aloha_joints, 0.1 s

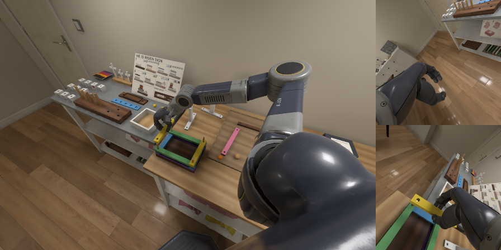R joints 56 98 -108 94 93 -35 7, 539 -208 150, -1 0 -100, 85 53 -1, 19, tips 15 30 124, 23 63 125, 6 64 125, -10 43 56, -22 42 50. L joints 87 56 -49 118 58 -102 12, 386 411 250, 0 0 -100, -99 -17 0, 32, tips 15 -23 124, 23 -70 125, 7 -70 125, -10 -40 66, -22 -39 59. Torso joints 609. Base. Head -34 46. Camera 100 -44 651, 57 -39 -72, -56 -83 0
[1.520, 0.980, -0.856, 2.056, 1.012, -1.777, 0.217, 0.33, 0.015, -0.023, 0.124, 0.023, -0.070, 0.125, 0.007, -0.070, 0.125, -0.010, -0.040, 0.066, -0.022, -0.039, 0.059, 0.970, 1.705, -1.884, 1.640, 1.625, -0.610, 0.116, 0.19, 0.015, 0.030, 0.124, 0.023, 0.063, 0.125, 0.006, 0.064, 0.125, -0.010, 0.043, 0.056, -0.022, 0.042, 0.050, 0.609, 0.000, 0.000, 0.000, -0.600, 0.804]

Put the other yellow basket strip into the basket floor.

[1.521, 0.979, -0.855, 2.057, 1.013, -1.778, 0.217, 0.34, 0.015, -0.023, 0.124, 0.023, -0.070, 0.125, 0.006, -0.071, 0.125, -0.010, -0.040, 0.066, -0.021, -0.039, 0.058, 0.929, 1.704, -1.916, 1.622, 1.551, -0.587, 0.224, 0.04, 0.017, 0.050, 0.118, 0.022, 0.052, 0.122, 0.006, 0.054, 0.122, -0.011, 0.043, 0.056, -0.021, 0.041, 0.051, 0.609, 0.000, 0.000, 0.000, -0.599, 0.804]
